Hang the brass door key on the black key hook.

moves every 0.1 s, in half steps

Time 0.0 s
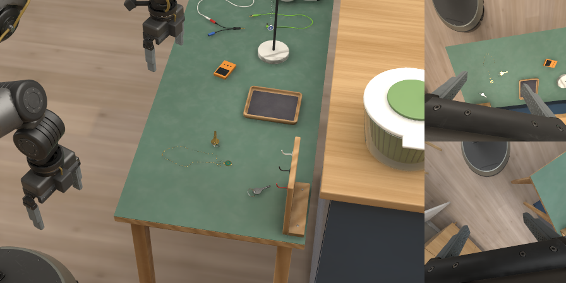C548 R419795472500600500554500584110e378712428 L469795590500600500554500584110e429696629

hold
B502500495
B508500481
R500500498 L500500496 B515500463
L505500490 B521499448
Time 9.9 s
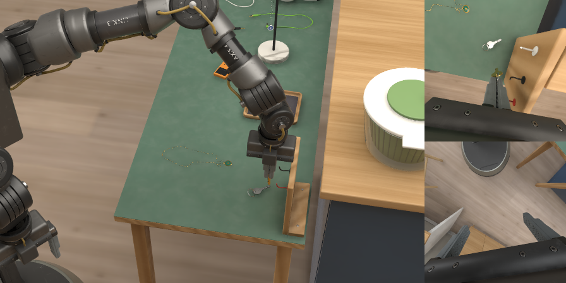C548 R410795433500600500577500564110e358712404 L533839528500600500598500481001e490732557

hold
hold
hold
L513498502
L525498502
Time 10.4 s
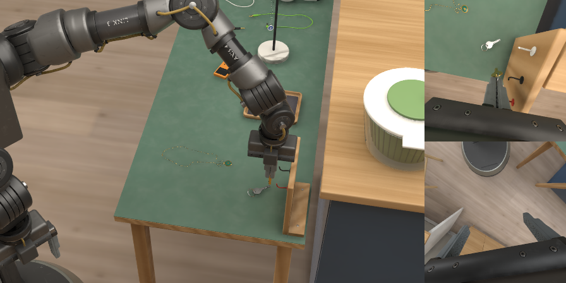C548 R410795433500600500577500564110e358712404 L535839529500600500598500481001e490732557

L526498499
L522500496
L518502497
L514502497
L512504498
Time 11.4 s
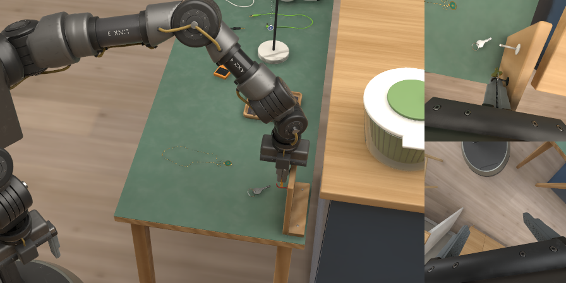C548 R410795433500600500577500564110e358712404 L541842528500600500598500481001e491735549

L500506498
L500502500
hold
hold
hold
hold
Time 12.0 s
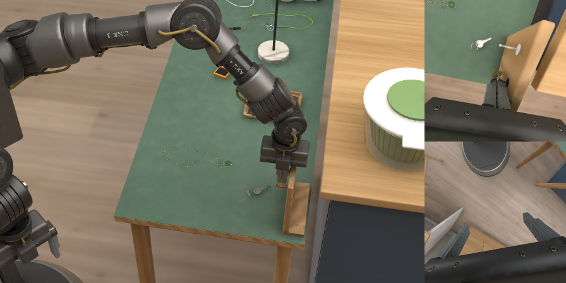C548 R410795433500600500577500564110e358712404 L541843528500600500598500481001e491735547

L498498498500500500515
L496498499500500500508
hold
L498500498
L498500490
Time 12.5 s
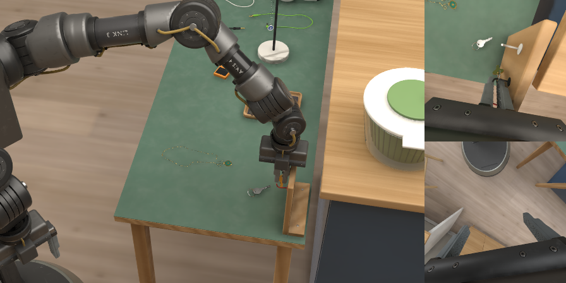C548 R410795433500600500577500564110e358712404 L541843528500600500598500481008e491735547

L493494485
L481486487
L470478493
L459472497
L458470502
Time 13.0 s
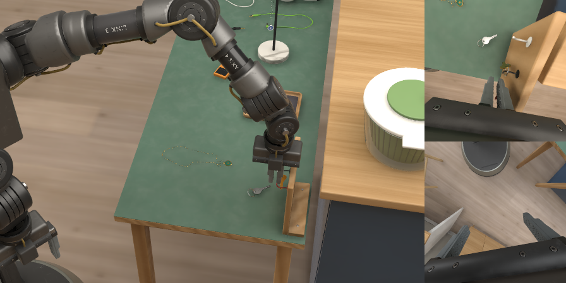C548 R410795433500600500577500564110e358712404 L537840525500600500598500481008e489729549

L470480502
hold
L498500500
hold
hold
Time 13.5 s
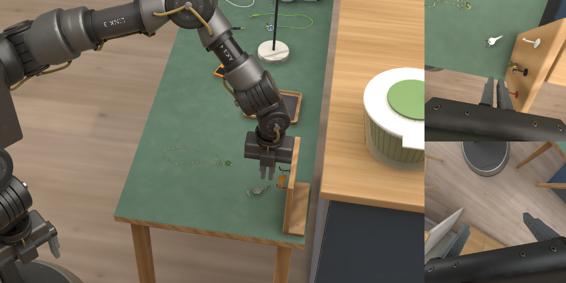C548 R410795433500600500577500564110e358712404 L532837525500600500598500481008e488726552

L478486504500500500540
L457474508500500500540
L437462512500500500540
L429458513500500500540
L429456513500500500540
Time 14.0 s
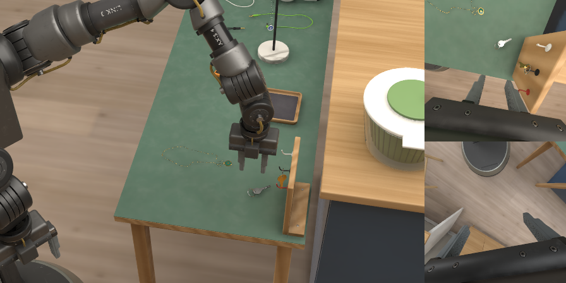C548 R410795433500600500577500564110e358712404 L521830527501600500598499481048e485719560

L435462512500500502532
L445468510
L459476508
L476486504
hold
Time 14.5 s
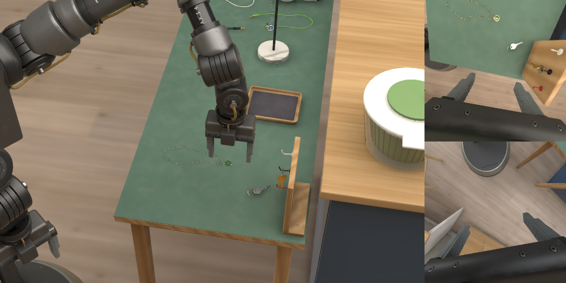C548 R410795433500600500577500564110e358712404 L509823530500600500598500481080e481712569

hold
hold
hold
hold
hold
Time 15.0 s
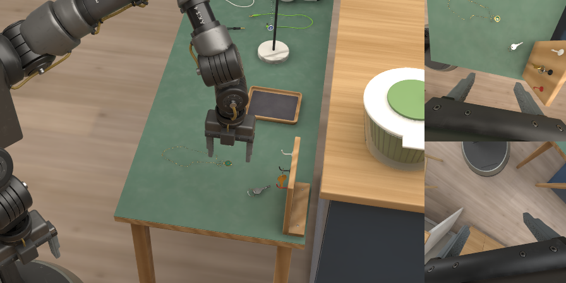C548 R410795433500600500577500564110e358712404 L509823530500600500598500481080e481712569

hold
hold
hold
hold
hold
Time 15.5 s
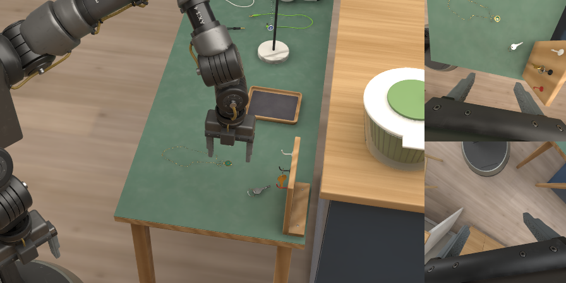C548 R410795433500600500577500564110e358712404 L509823530500600500598500481080e481712569

done
